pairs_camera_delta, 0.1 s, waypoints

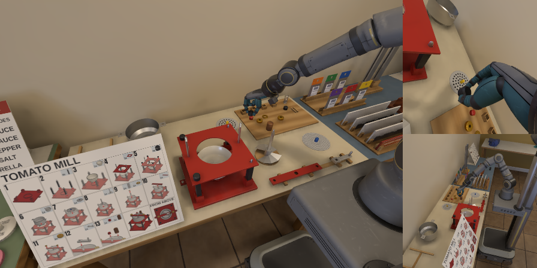R 202 -90 772, 6 73 68, -77 -40 50, 8, tips 13 26 104, 13 54 105, 6 38 53. Base. Camera 1409, -6 -73 -68

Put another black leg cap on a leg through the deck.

position x=-77 y=+22 z=-47 rotation rx=-0.6 ry=-7.0 rz=-6.5 grip=-8 thumb thumb_x=+1 thumb_y=+11 thumb_z=-3 index index_x=+2 index_y=-11 index_z=-4 middle middle_x=+0 middle_y=+0 middle_z=+0 | base forward=+0 left=-1 turn_left=+0.0
